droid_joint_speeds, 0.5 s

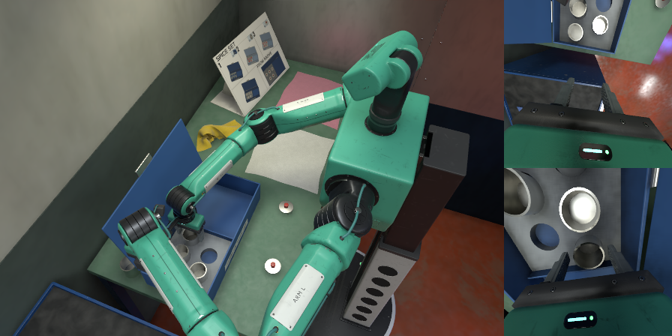R joints 68 -19 -87 54 -113 86 -17, 542 248 917, 0 0 -100, 100 1 0, 73. L joints 112 80 -104 111 -84 96 -60, 483 477 1158, -1 0 -100, -100 0 1, 51. Torso joints 743. Base. Camera 84 794 2135, 24 -57 -78, -93 -37 -1

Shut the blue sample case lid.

[0.18, 0.12, 0.17, 0.32, 0.09, 0.26, 0.13, 0.34, 0.00, 0.00, 0.00, 0.00, 0.00, 0.00, 0.00, 0.54, -0.001, 0.000, 0.000, 0.000]
